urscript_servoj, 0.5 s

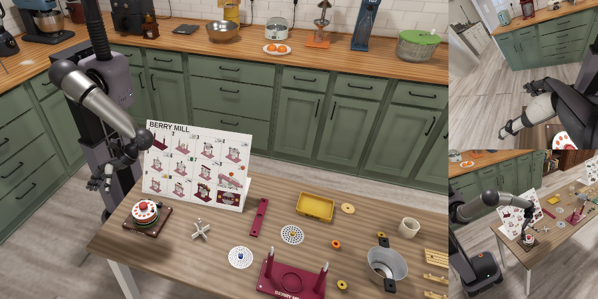R joints 140 31 6 92 108 93 52, 423 -437 253, 15 -85 -51, -94 4 -34, 81, tips 13 -10 103, 18 89 104, 3 90 105, -11 90 102. Torso joints 808. Base. Camera 1074 -780 921, -39 66 -64, 87 50 -1
servoj([2.4476, 0.5393, 0.1069, 1.6035, 1.8883, 1.6147, 0.9088])
rq_move(0)
set_thumb([0.013, -0.010, 0.103])
set_index([0.018, 0.089, 0.104])
set_middle([0.003, 0.090, 0.105])
set_ring([-0.011, 0.090, 0.102])
set_torso([0.808])
set_base([0.000, 0.000, 0.0000])

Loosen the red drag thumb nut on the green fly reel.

servoj([2.4474, 0.5385, 0.1075, 1.6036, 1.8887, 1.6150, 0.9092])
set_base([0.000, -0.024, 0.0482])
